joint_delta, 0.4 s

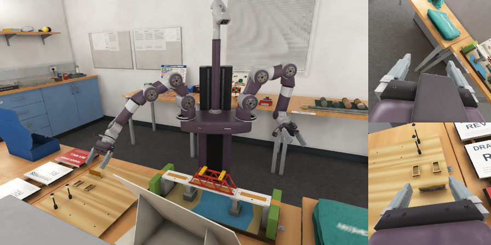R joints 58 27 73 35 -91 -29 -116, 454 -618 67, 73 -26 -63, -34 -94 0, 93. L joints 100 21 47 121 -82 -67 13, 221 443 108, 89 22 -41, 38 -86 36, 94. Torso joints 649. Base. Camera 1389 -23 651, -93 -12 -35, -12 99 -3

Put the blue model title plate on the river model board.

R491578488441531510477500 B500500500
